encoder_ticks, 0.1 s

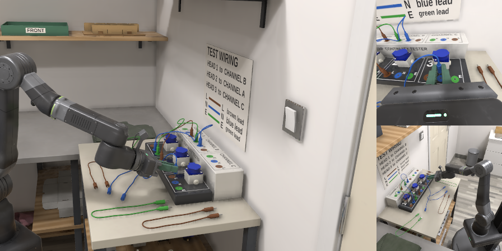R joints 63 26 84 82 35 85, 444 -486 91, 85 -40 -35, -42 -91 0, 11. Torso joints 258. Base. Camera -481 -1269 636, 75 59 -31, 63 -78 4
2761,2338,3003,2977,2450,3012,11,258,0,0,2048

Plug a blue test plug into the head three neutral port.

2762,2352,3009,2992,2448,2992,0,258,0,0,2048
